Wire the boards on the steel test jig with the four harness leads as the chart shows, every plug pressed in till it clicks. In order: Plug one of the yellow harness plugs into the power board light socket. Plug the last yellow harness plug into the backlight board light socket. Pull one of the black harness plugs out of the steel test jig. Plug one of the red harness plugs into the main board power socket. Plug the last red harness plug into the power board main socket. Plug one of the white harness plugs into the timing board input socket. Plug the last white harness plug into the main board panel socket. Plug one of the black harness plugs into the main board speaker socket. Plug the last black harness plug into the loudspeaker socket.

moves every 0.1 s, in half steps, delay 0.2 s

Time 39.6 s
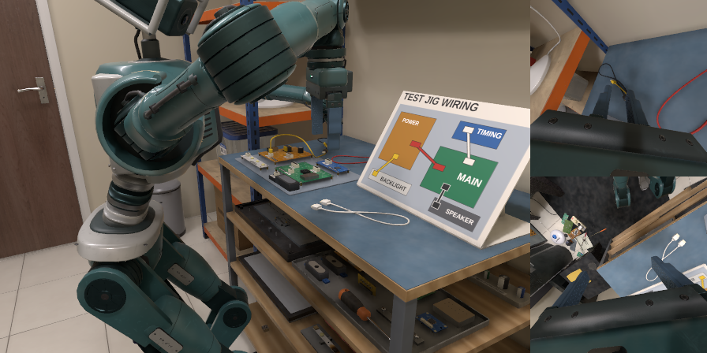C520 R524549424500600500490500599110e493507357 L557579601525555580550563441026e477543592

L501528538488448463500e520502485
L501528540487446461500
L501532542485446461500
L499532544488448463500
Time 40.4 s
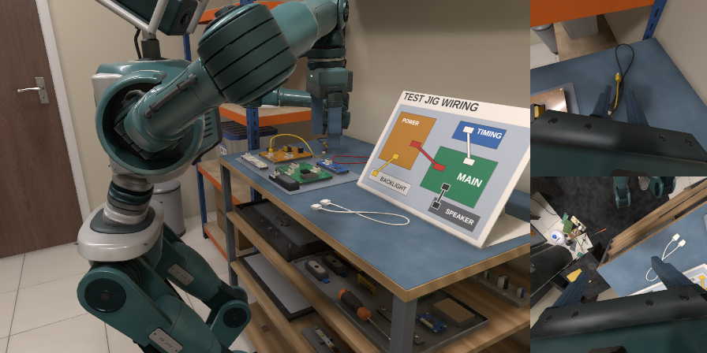C520 R524549424500600500490500599110e493507357 L558592619496567574599510496026e485548586

L499504508
L500502502
L500500500500500500500
hold
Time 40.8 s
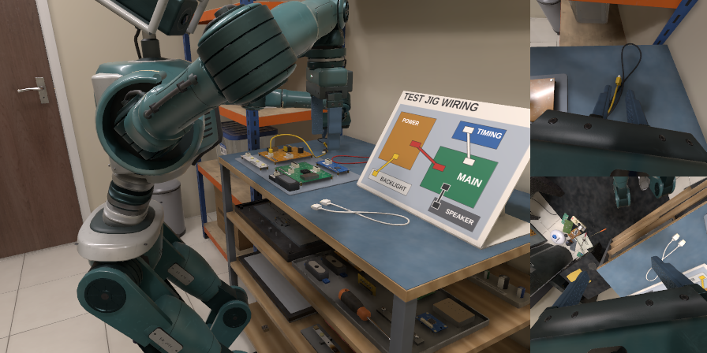C520 R524549424500600500490500599110e493507357 L558595622492571570599500511026e487550584

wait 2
L499506506500502496497
L496514517501504488500
L493524527504506479500
L492532533503508475500
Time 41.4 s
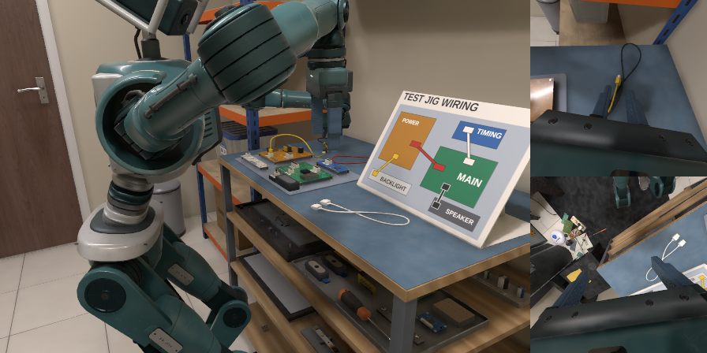C520 R525549424500600500490500599110e493507357 L558595623493571570599498511023e487550584

L494534531502508480500
L497530525502506484500
L500524514
L501518508
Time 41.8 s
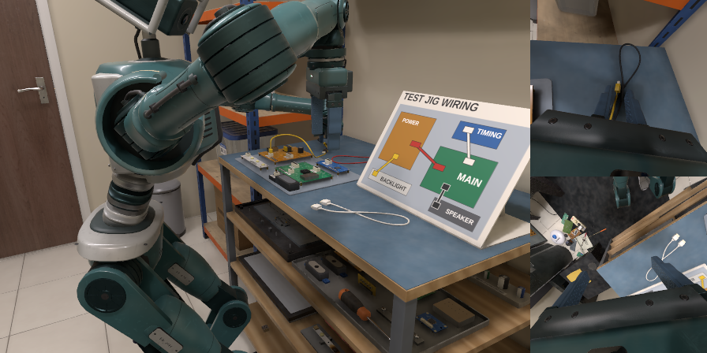C520 R524549424500600500490500599110e493507357 L556601629508569572598483506023e478552591

L502512502
L502508500
L502506500
hold
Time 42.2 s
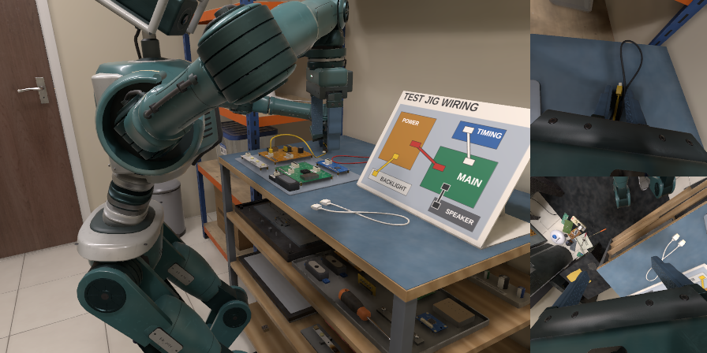C520 R524549424500600500490500599110e493507357 L556605631511568572598479505023e476554591

hold
L502502502
L502500504
L502502504
L500504502
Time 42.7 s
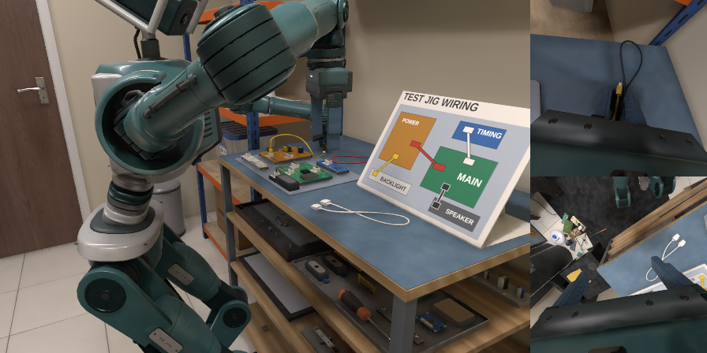C520 R524549424500600500490500599110e493507357 L556605631511568572598480505023e477554591

hold
hold
L500504502500500500477
hold
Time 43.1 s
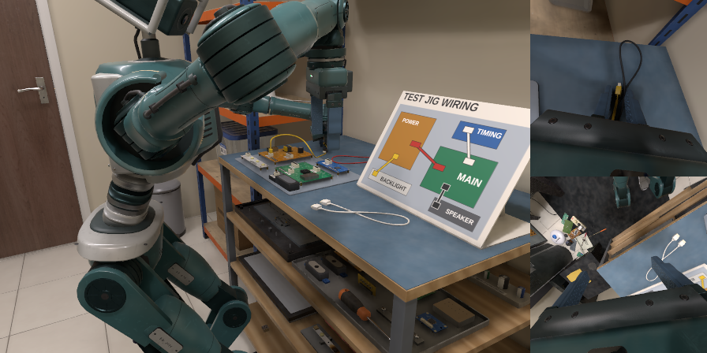C520 R524549424500600500490500599110e493507357 L557605632511568572598479505023e477554591

hold
hold
hold
hold
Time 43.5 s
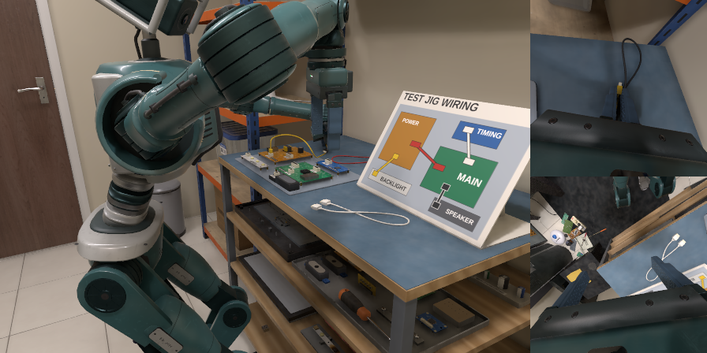C520 R525549424500600500490500599110e493507357 L557605632512568572598479504008e477554591

hold
hold
L496494500
L496482500
L500460500
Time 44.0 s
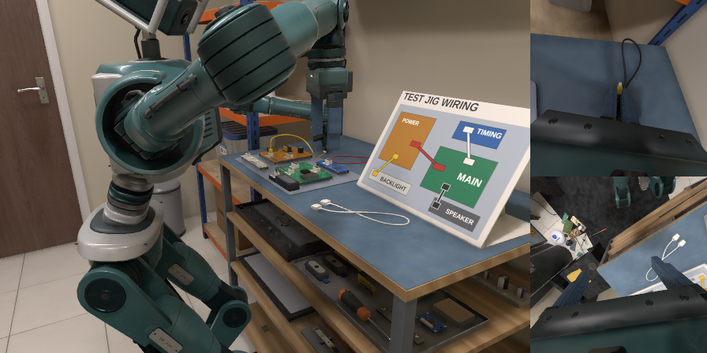C520 R524549424500600500490500599110e493507357 L557605632512568572598479504007e477554591

L500440500
L496422498496500498500
L487412493492498497500
L470412483483496492500
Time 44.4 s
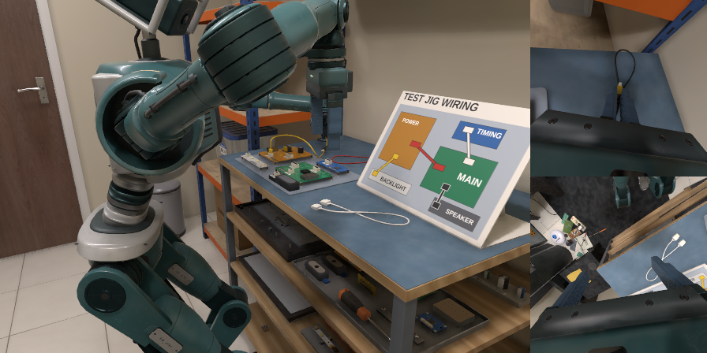C520 R525549424500600500490500599110e493507357 L556595632511569572598479505007e476551592

L450420472473494489500
L428432456462492484500
L413442444453490481500
L404450435451492480500
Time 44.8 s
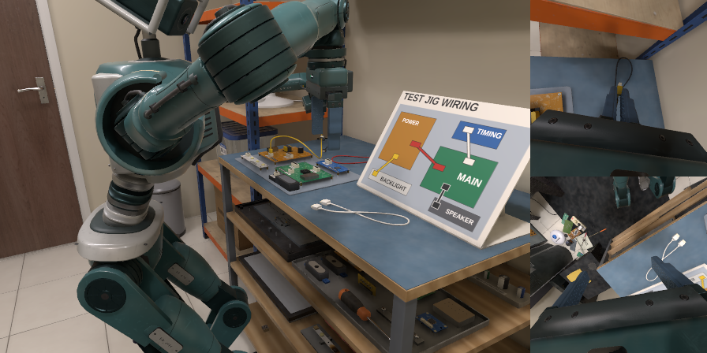C520 R525549424500600500490500599110e493507357 L548577627515578561596474511007e468544597

L399456430451494482500
L399464428450494484500
L399472428448496484500
L397486432448500484500e366470490
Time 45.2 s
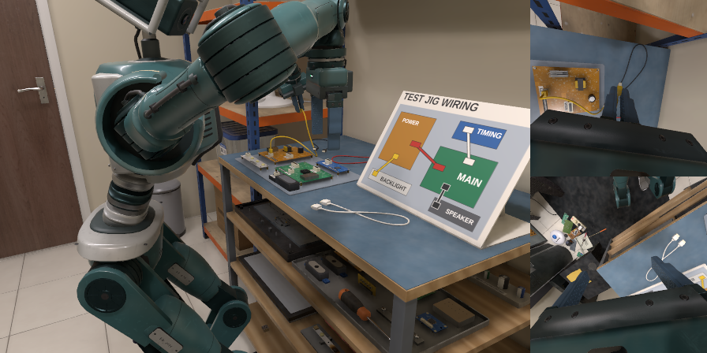C520 R524549424500600500490500599110e493507357 L527566613525591532590466526007e445538604

L396500436444502487500
L399522448441504491500
L402540459437504495500
L408560475436504500500e419502463
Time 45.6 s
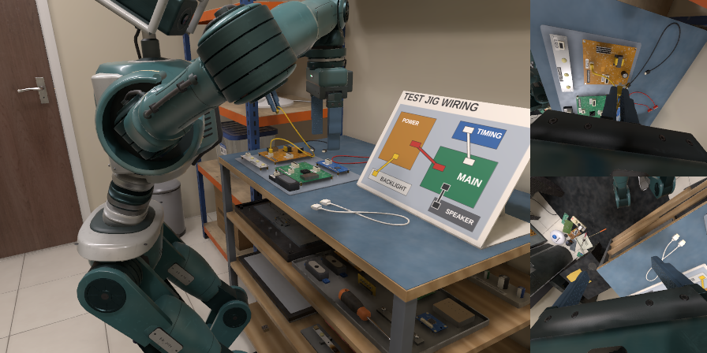C520 R524549424500600500490500599110e493507357 L505565599535594495587470539007e416532602

L416576492438506501500e449510474
L432580504446506502500e481516490
L449574512456506505500
L467556512470504506500
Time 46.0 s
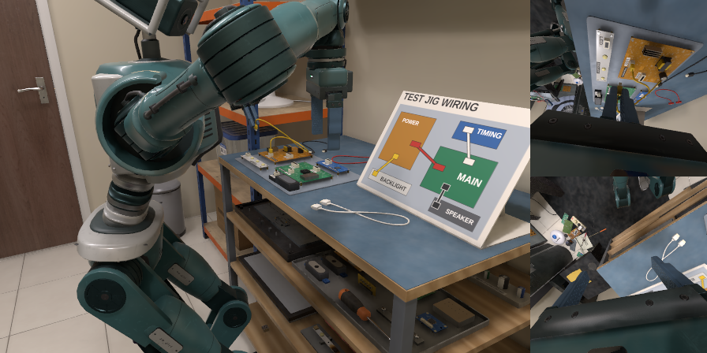C520 R524549424500600500490500599110e493507357 L486579595534581453589489545007e398531594

L481538508485502506500
L491518505494502503500
L496506502
hold
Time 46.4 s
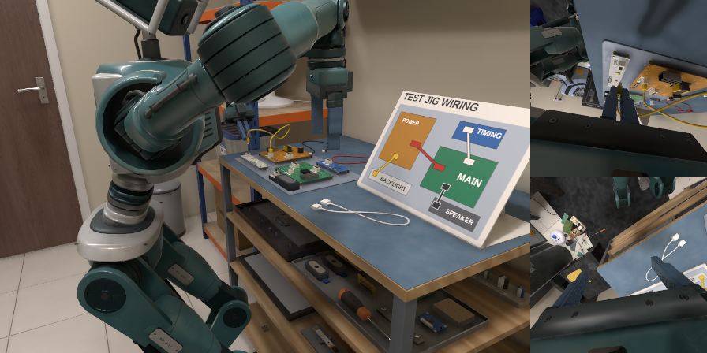C520 R524549424500600500490500599110e493507357 L480589597530572437590500543007e400533595

hold
hold
L500510498
L500522496498500500500
L499528494
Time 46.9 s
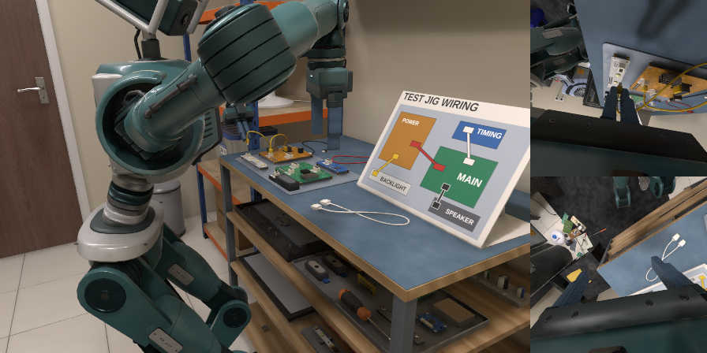C520 R524549424500600500490500599110e493507357 L480590597530572437590500543007e400533595

L501528494
L502524496
L500518498
L500510500500498500500
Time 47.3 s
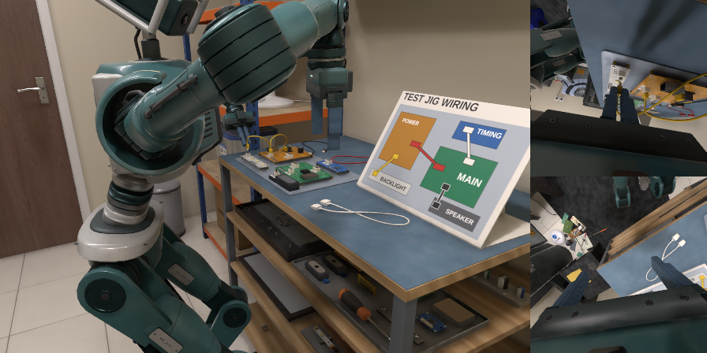C520 R524549424500600500490500599110e493507357 L480595596530571436590501543007e401534596

L500506500
L500508500
hold
L500510500
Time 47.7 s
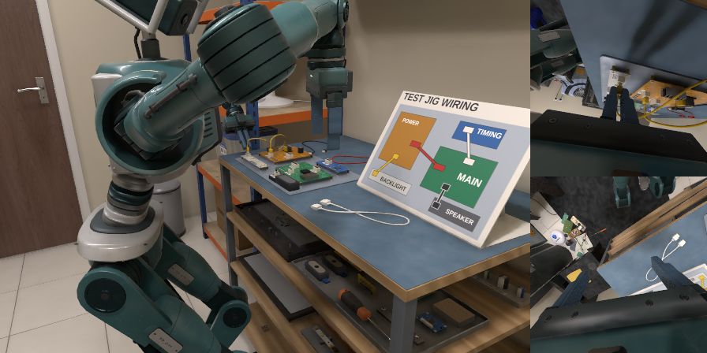C520 R524549424500600500490500599110e493507357 L480597596530571436590501544007e402534596

L500512498
hold
L502514498
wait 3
L502508498
L500502498
L500500498
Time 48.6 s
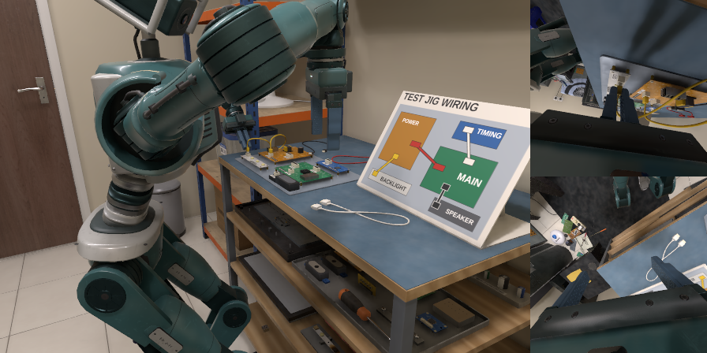C520 R524549424500600500490500599110e493507357 L480597596531570436590501544007e402534596

hold
L502502498
L500506500
L500508500
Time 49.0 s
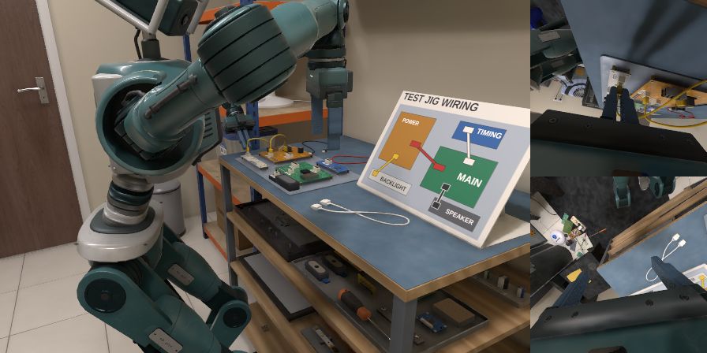C520 R525549424500600500490500599110e493507357 L480597596530571437590501544007e401533596

L500508500
L500508498
L500510498e502508502
hold
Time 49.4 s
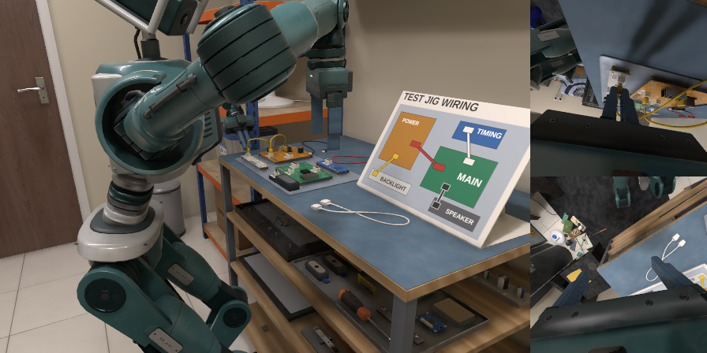C520 R524549424500600500490500599110e493507357 L480598595531571436590501544007e402533596

L500510498
hold
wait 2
L502512498509500505500
L502514496517500508500
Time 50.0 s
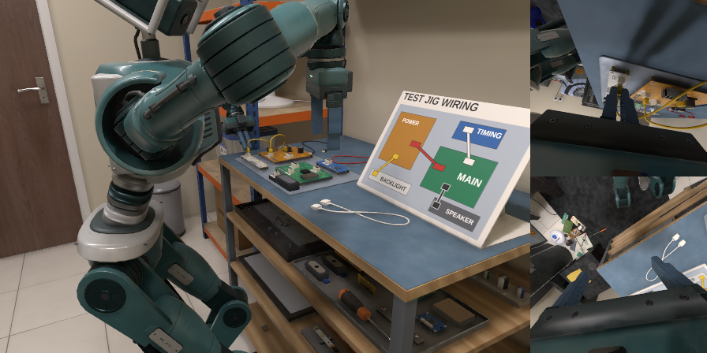C520 R524549424500600500490500599110e493507357 L480598595531571436590500544007e401534596

L502516496
L502516498500500502500
L500516498492502499500
L500512500487502495500
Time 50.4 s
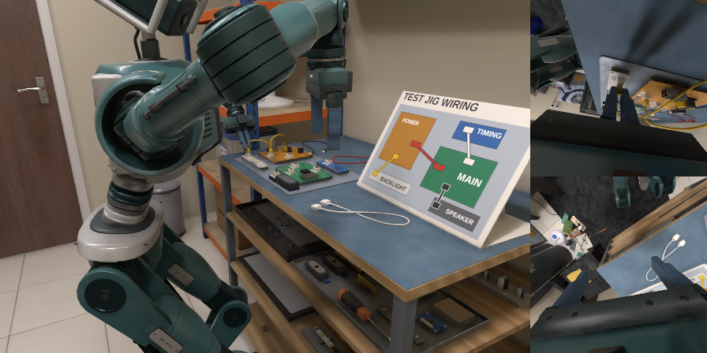C520 R524549424500600500490500599110e493507357 L480598595529576442590500544007e401533596

L500510500483500492500
L500510500483500492500
L500510500
L500512498502500502500
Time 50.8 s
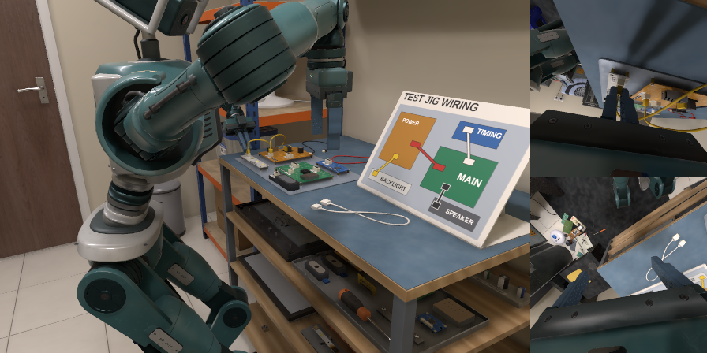C520 R524549424500600500490500599110e493507357 L480599595531568434590501543007e402534596

L502512498509500507500
L502512496515500508500
L502512496519500510500
L502512496519500510500
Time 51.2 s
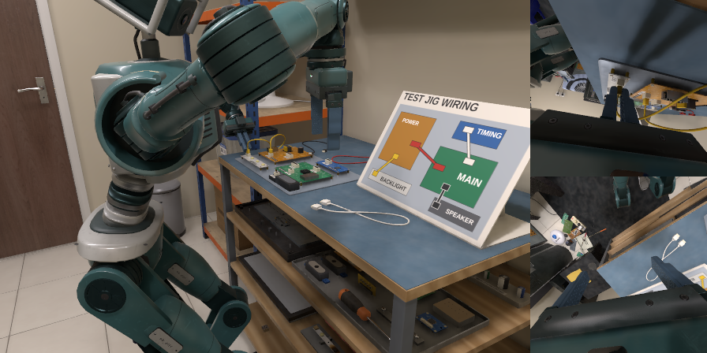C520 R524549424500600500490500599110e493507357 L480599595532567433590501543007e403534597

L502514498507500505500
L502514500496500498500e502510502
L500514500492500497500
L500514498494500499500
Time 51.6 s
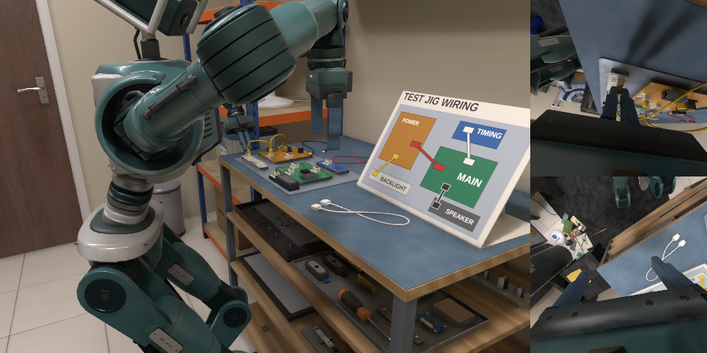C520 R524549424500600500490500599110e493507357 L480599595529575440590501544007e402533596

L500514498498500500500
hold
hold
L502510498
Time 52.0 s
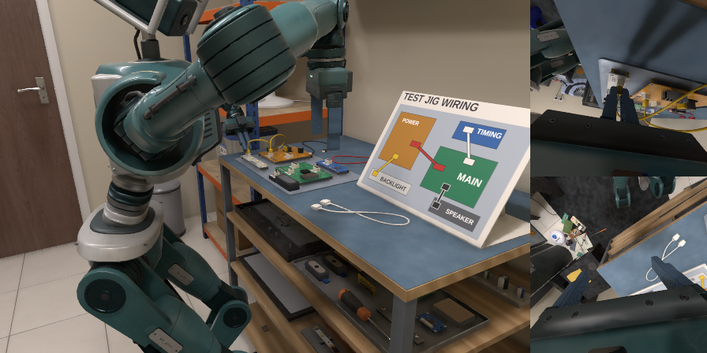C520 R524549424500600500490500599110e493507357 L480599595531570436590501543007e402534596

L502506498
L502502500
L502500500
L502498500
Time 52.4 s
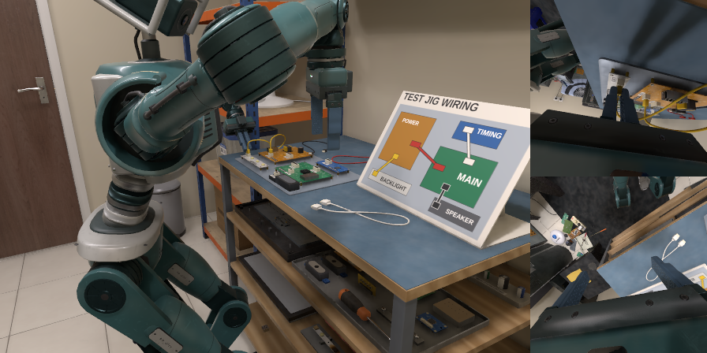C520 R524549424500600500490500599110e493507357 L480599595530571436590501543007e402534596

hold
hold
L500498500500500498510
hold
L500500500500500500510
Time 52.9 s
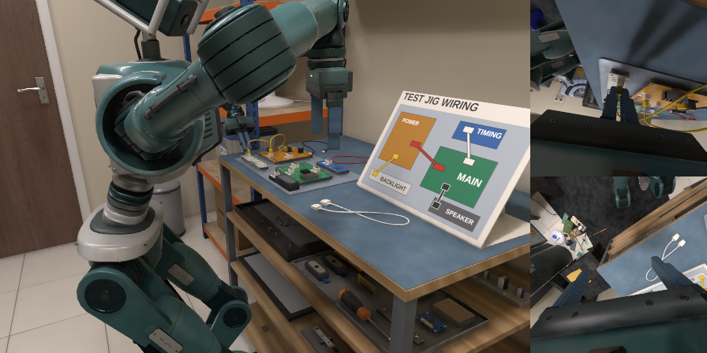C520 R524549424500600500490500599110e493507357 L480599595530571436590501543007e402534596

L500502500
L500500502500500500503
L498496502
L495486507
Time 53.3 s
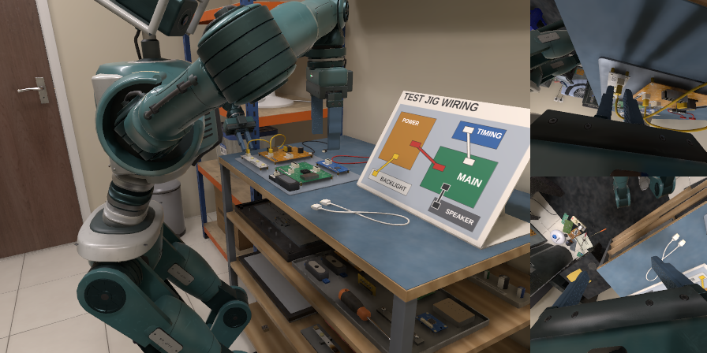C520 R525549424500600500490500599110e493507357 L480599595530571436590501543018e402534596

L494476515
L490462517
L486444516502500502500
L475430509508502501508e468494482
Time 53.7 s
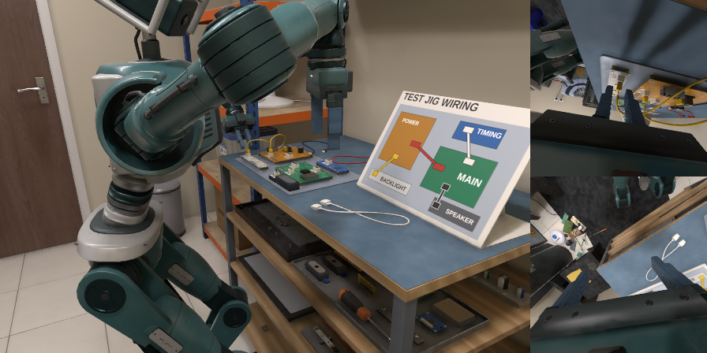C520 R524549424500600500490500599110e493507357 L480596597530571436590501543021e401534596

L460420499514504502500e459490475
L446414490523506505504e450482466
L438414485533510510500e445474458
L438420487538510514500e455470461
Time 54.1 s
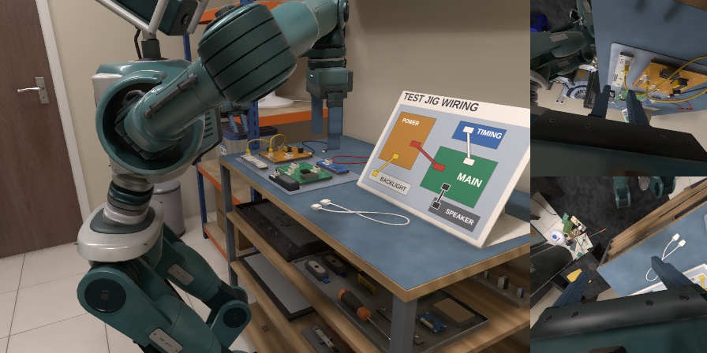C520 R525549424500600500490500599110e493507357 L474581599529575440591499542029e395532592

L445428493538508516500e468470468
L457444497530506513500e481478478
L470462500519506510500
L482478500511504507500
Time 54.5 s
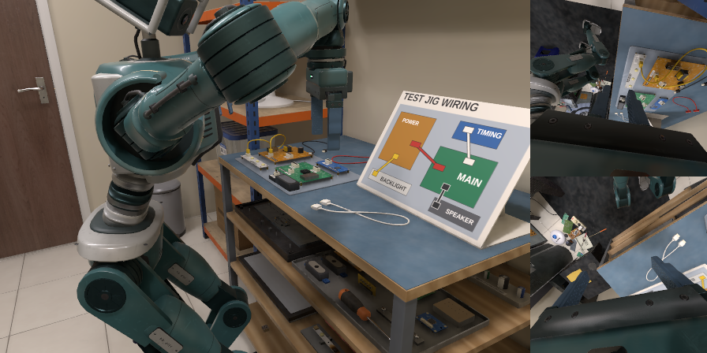C520 R524549424500600500490500599110e493507357 L461564596518591462593496536029e385526584

hold
L498500500500500502500
L500502500
hold
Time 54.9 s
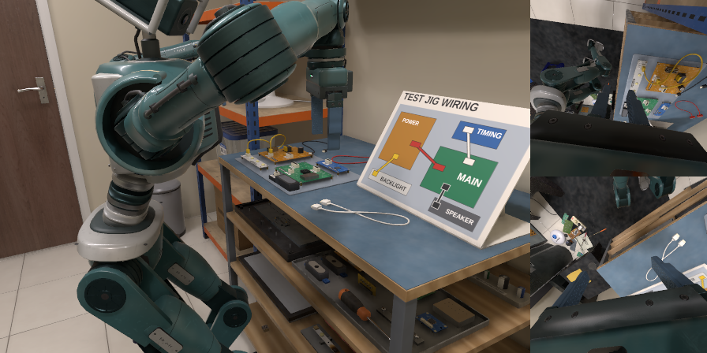C520 R525549424500600500490500599110e493507357 L456558596513595471594498533029e383523582

B499500497
B499501489
B498502477
B497504464
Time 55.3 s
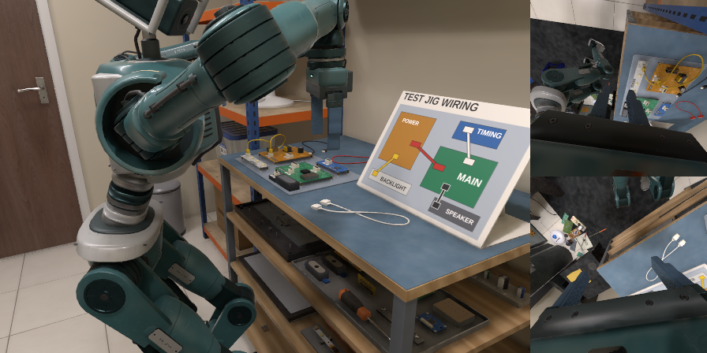C520 R524549424500600500490500600110e493507357 L456558596512595471594498533029e383523582

B496505453
B495506444
B495507436
B495508429
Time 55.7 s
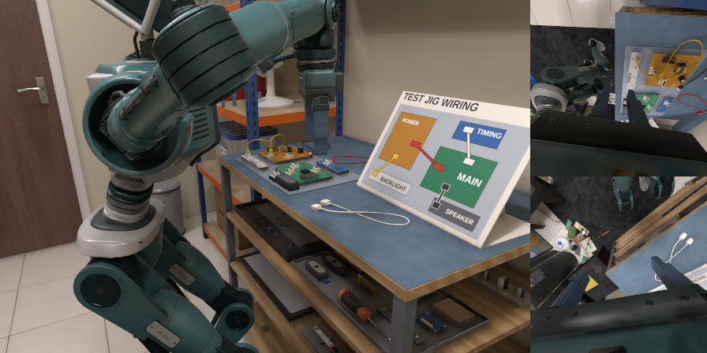C520 R518549416500600500500500600110e480507352 L468558594509595470597498523029e394523587

B494508426
B494508424
B494508424
B494508425
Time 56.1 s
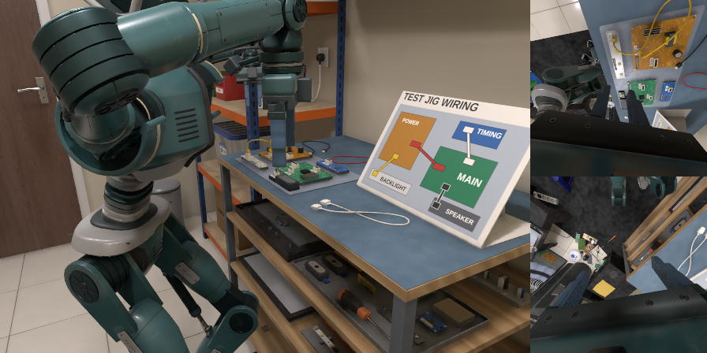C520 R503549402500600500521500598110e452507347 L491558587502595469600498503029e417523595

B494508430
B495507436
B496506444
B497505453
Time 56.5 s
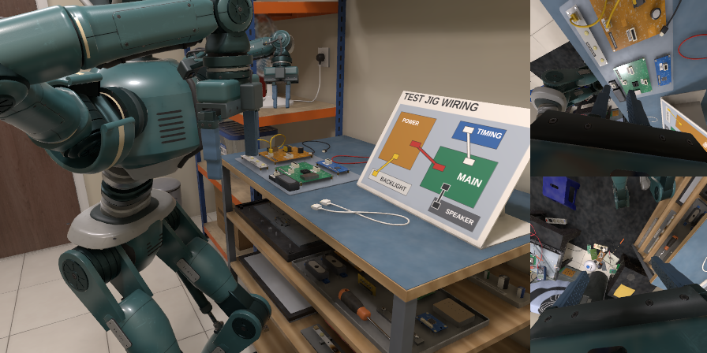C520 R483549390500600500542500591110e421507349 L513558573495595469598498480029e443523598

B497504465
B498502476
B499501488
hold
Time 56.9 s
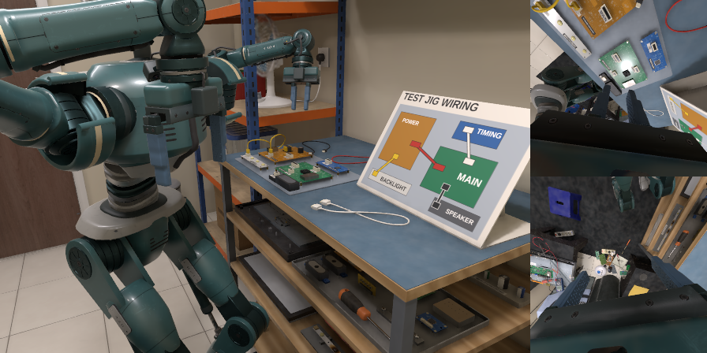C520 R469549386500600500555500583110e402507353 L526558562491595470594498466029e460523597

hold
hold
hold
L503510512502500500500
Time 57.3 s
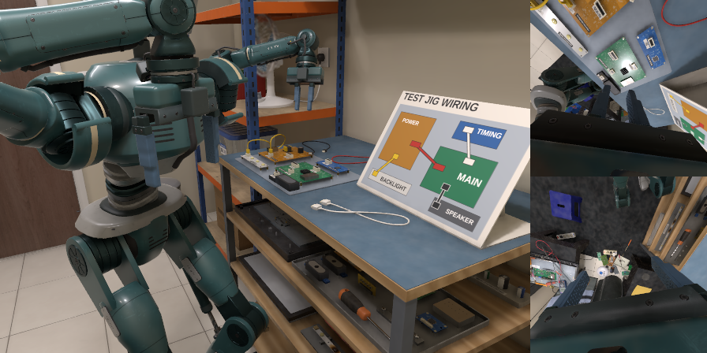C520 R467549385500600500557500582110e400507354 L527558561490595470593498464029e462523597

L509524525504502500500
L515544544508502499500
L522562564512502499500
L526576581514502496500
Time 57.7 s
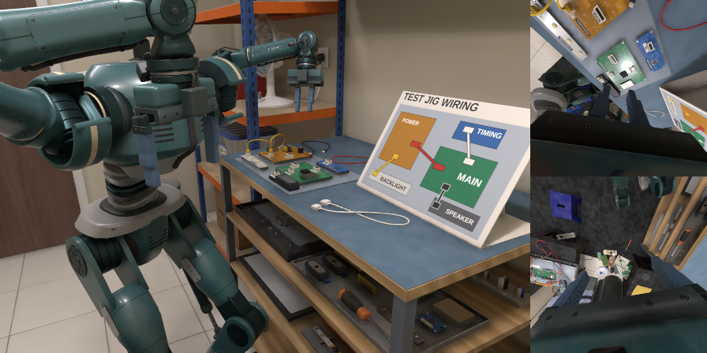C520 R467549385500600500557500582110e400507354 L528561563490595471593499464029e462523597

L527584591515504494500e510516503
L525582588515504494500
L521570574513502494500
L515550555511502495500
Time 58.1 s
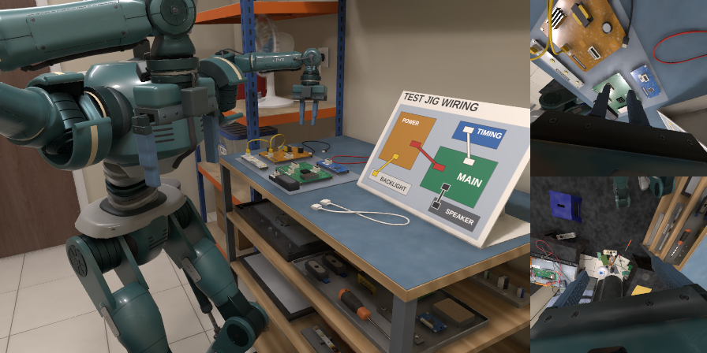C520 R467549385500600500557500582110e400507354 L533577580492598481592500462029e463525597

L510530535508502497500
L504514516
hold
L500500500
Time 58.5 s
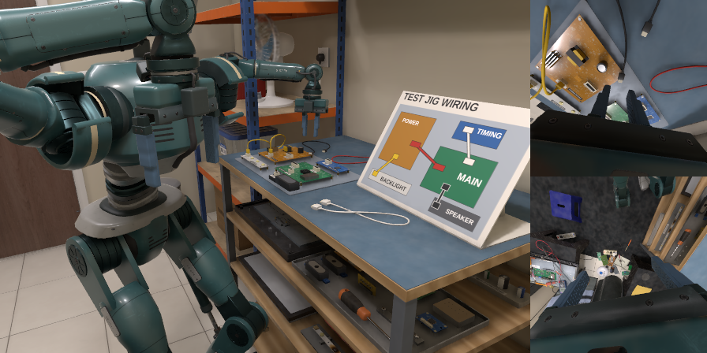C520 R467549385500600500557500582110e400507354 L537588592495599488592500460029e465526597

hold
hold
L500512500500500500496
L500526500500498500494
L500544498e502514502
